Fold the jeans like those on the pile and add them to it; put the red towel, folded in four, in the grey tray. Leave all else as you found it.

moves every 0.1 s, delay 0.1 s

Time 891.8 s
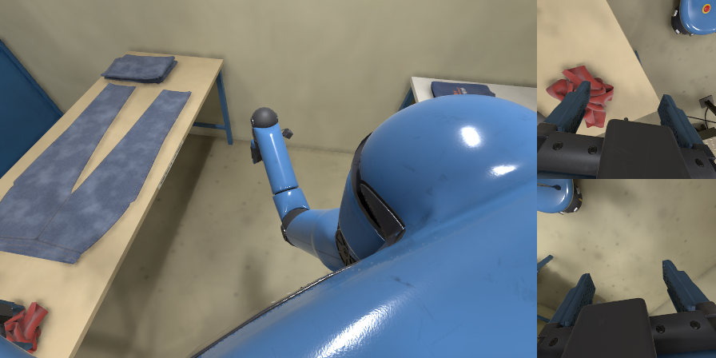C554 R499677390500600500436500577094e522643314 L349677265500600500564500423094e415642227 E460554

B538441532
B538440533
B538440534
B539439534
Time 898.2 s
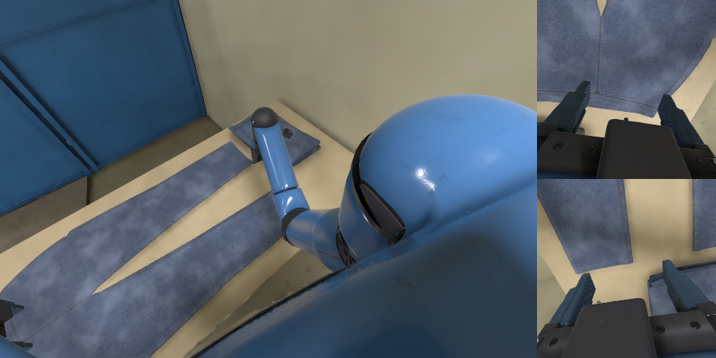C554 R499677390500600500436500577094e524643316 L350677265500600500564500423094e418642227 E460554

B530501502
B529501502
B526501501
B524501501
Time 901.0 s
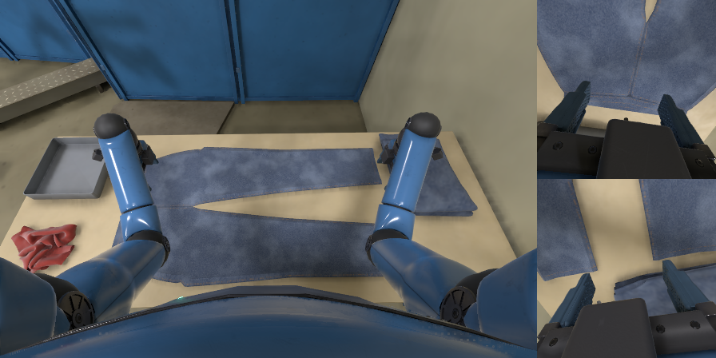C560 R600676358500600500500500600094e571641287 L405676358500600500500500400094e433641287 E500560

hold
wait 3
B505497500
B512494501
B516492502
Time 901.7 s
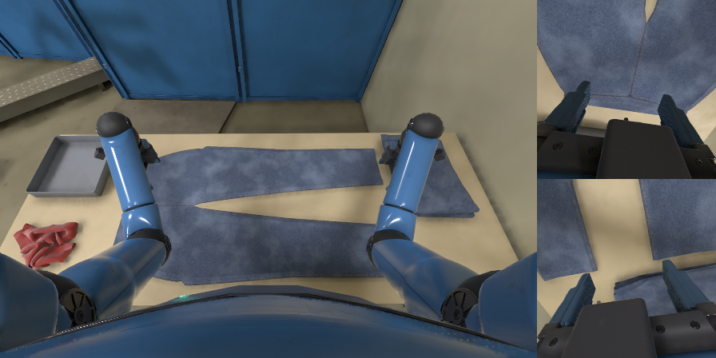C560 R601675358500600500500500600094e573641289 L406676359500600500500500400094e434641289 E500560

B514493501
hold
hold
hold
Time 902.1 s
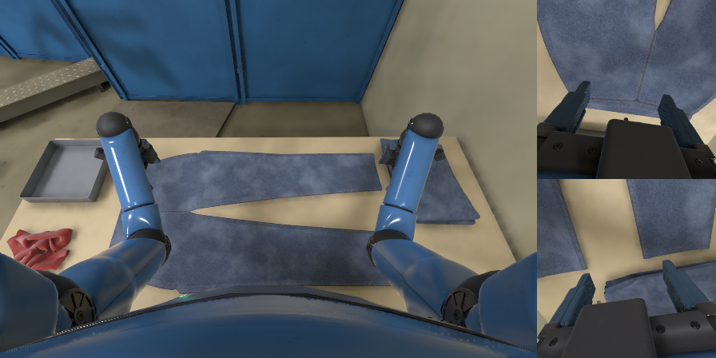C560 R600677357500600499500501600094e571641285 L405676357500600499500499400094e432641285 E500560

hold
hold
hold
hold
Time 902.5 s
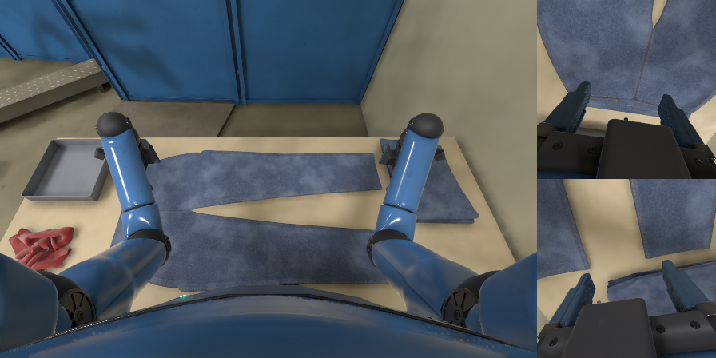C559 R601675358500600500500500600094e572641289 L406675359500600500500500400094e434641289 E500560

hold
hold
hold
R499494505500500500497 L497495504500500500497
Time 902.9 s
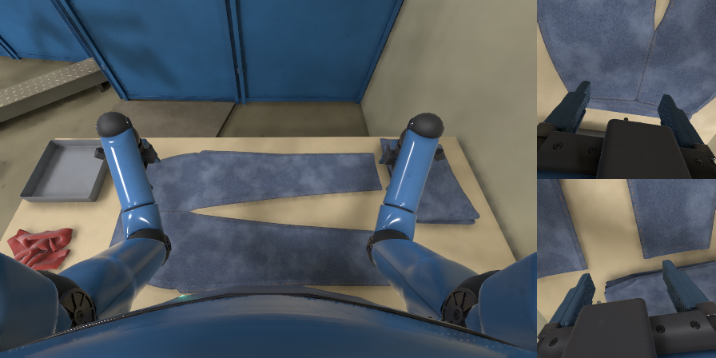C560 R600676357500600500500500600094e571641286 L405676358500600500500500400094e433641286 E500560

R499491515500500500492 L495491513500500500492
R499488525 L493488521
R500486530500500500489 L491486526500500500487
R499482534 L488482530
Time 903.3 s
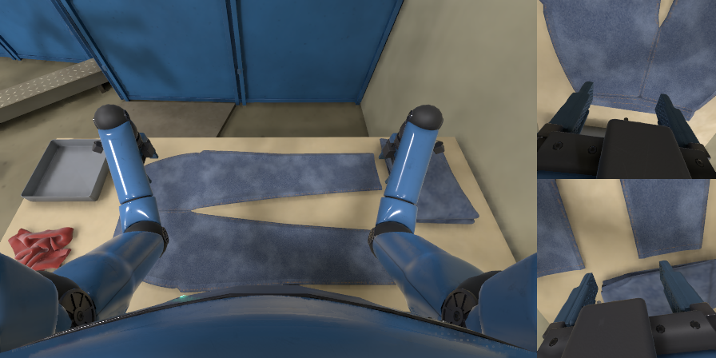C560 R600671365500600500500500600081e574636296 L403672365500600500500500400080e430636295 E500560

R498480536500500500494 L487480531500500500494
R498478537 L487479531
R499478537501500500493 L487478531501500500494
R499478537 L487478532
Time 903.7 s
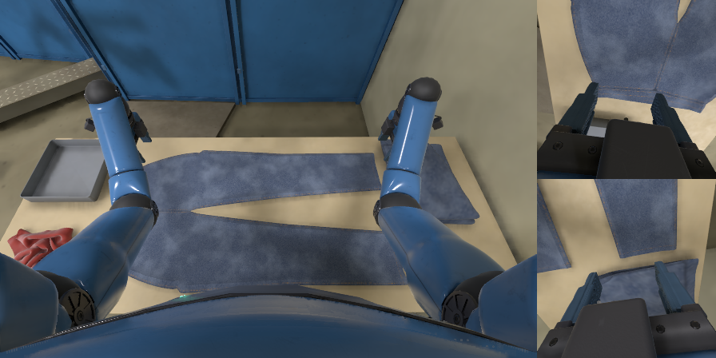C560 R599664379500600499500501600074e575627307 L398664376500600499500499400074e426627305 E500560

R499479537501499500495 L488479532501500500495
R499481535 L489481530
R499483531 L490483526500500501497
R499485524 L492486520
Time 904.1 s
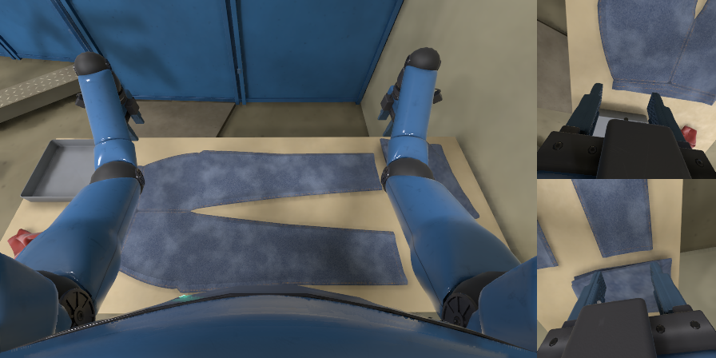C560 R599655397500600500499500600062e577608323 L392655392500600500500500400060e420609320 E500560

R499489517 L494489515501499500500
R499494508 L496494508
R500497502501500500497
L500499499
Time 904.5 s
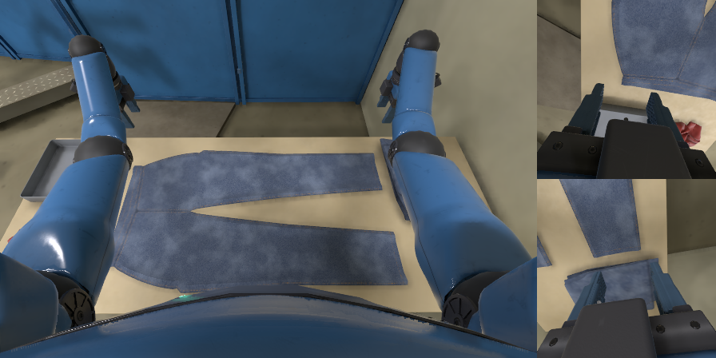C560 R598651403500600500499500600062e577602326 L390651397500600500501500400060e419602323 E500560

hold
hold
hold
hold
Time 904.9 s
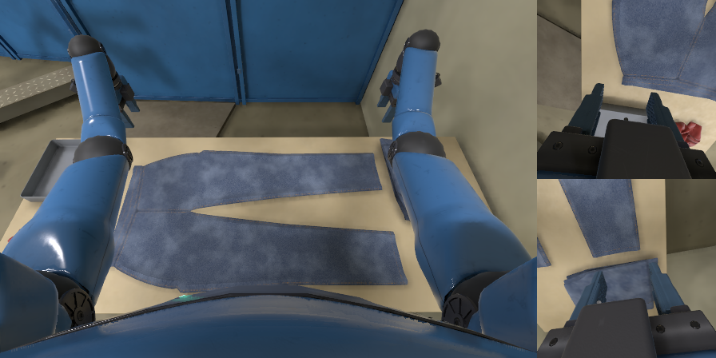C560 R598651403500600501499499600059e577602326 L390651397500600500501500400060e419602323 E500560

R500501500 L500501500
R500504500e500503501 L500504500e500504500
R500509500e500509501 L500509499e500510500
R500514499e500514500 L500514499e500515500
R500518500e500517500 L500518500e500517500
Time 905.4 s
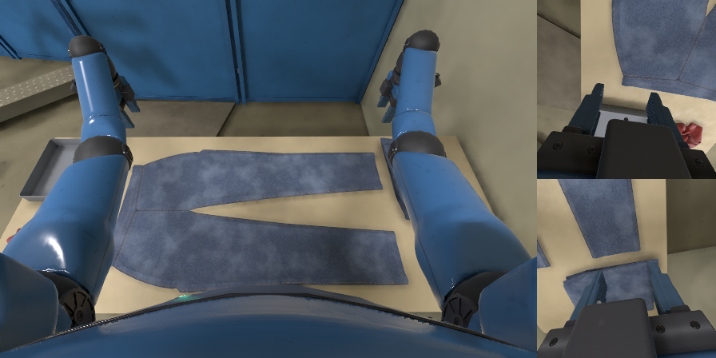C560 R598651403500600501499499600059e577603327 L390651397500600500501500400060e419603323 E500560

R500522500e500519500 L500522500e500519500
R500523500e500519500 L500523500e500520500
R500520500e500519500 L500520500e500519500
R500518499e500519501 L500519500e500519500
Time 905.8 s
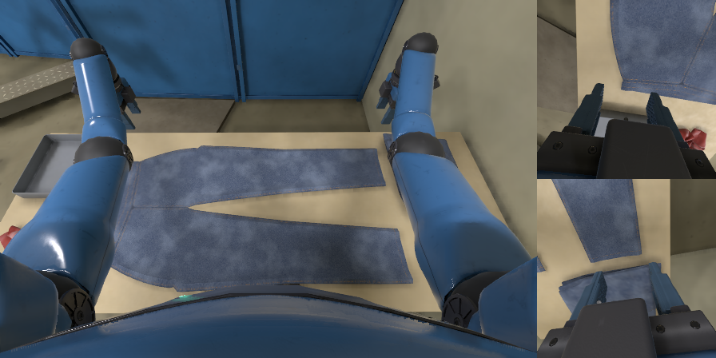C560 R598653403500600501499499600059e577603326 L390653397500600500501500400060e419604323 E500560

R500517499e500518501 L500517500e500519500
R500519499e500518501 L500518499e500519500
R500517500e500517501 L500516500e500518500
R500518500e500518501 L500518500e500519500
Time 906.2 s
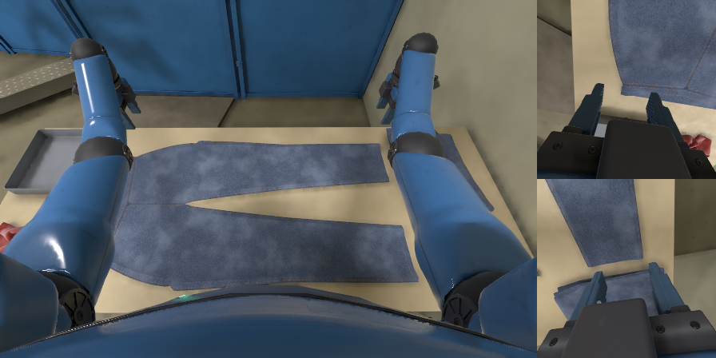C560 R598653403500600501499499600059e577602326 L390653397500600500501500400060e419603323 E500560

R500518500e500519501 L500518500e500519500
R500518499e500519500 L500519499e500520500
R500517499e500518500 L500518500e500519500
R500518500e500518501 L500518500e500519500
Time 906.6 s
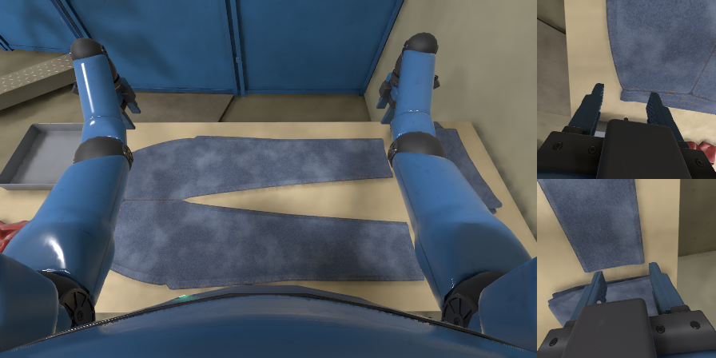C560 R598653403500600501499499600059e577602326 L390653397500600500501500400060e419603323 E500560

R500520500e500519501 L500519500e500520500
R500519500e500520500 L500519499e500520500
R500518499e500519500 L500518499e500520500
R500518499e500518500 L500519500e500519500
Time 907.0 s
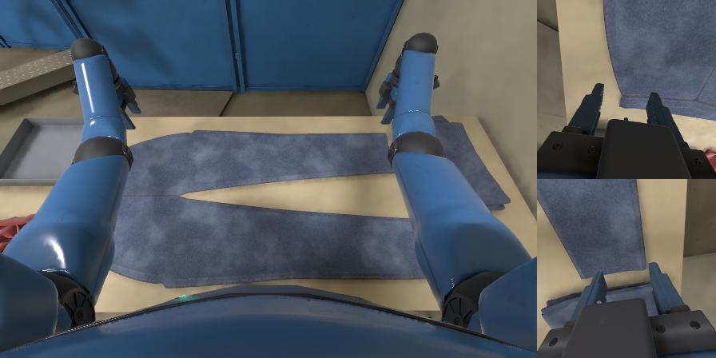C560 R598653403500600501499499600059e577603326 L390653397500600500501500400060e419604323 E500560

R500518499e500518501 L500518500e500518500
R500517500e500517501 L500516500e500518501
R500518500e500518501 L500518500e500519500
R500518500e500519501 L500519500e500520500
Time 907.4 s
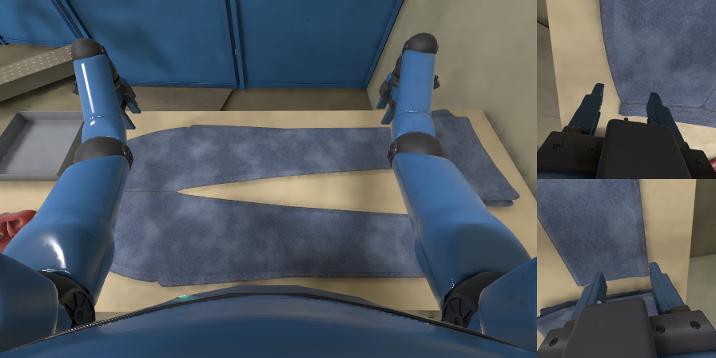C560 R598653403500600501499499600059e577602326 L390653397500600500501500400060e419603323 E500560

R500519500e500520500 L500519499e500520500
R500519500e500519500 L500519499e500520500
R500519499e500519500 L500518500e500519500
R500517499e500519501 L500517500e500519501
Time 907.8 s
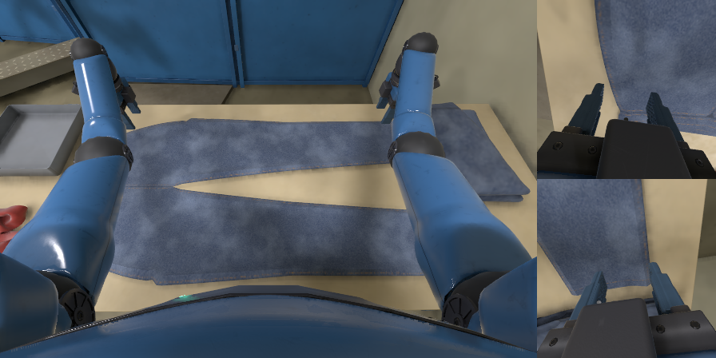C560 R598653403500600501499499600059e577603326 L390653397500600500501500400060e419604323 E500560

R500513500e500518501 L500513500e500519501
R500508500e500513501 L500509500e500514501
R500504500
hold
